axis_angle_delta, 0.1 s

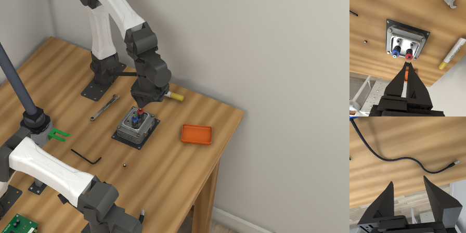R 397 -294 115, -2 5 -100, 9 100 5, 75. L 274 177 109, 18 -1 -98, -6 100 -2, 8. Camera 875 -861 1435, -28 59 -76, 89 45 3

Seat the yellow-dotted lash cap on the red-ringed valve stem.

right position: 0.0 0.0 0.0
left position: 0.2 0.0 0.1; rotation: 0.91 -0.39 0.17 0.3; gripper: 0.3
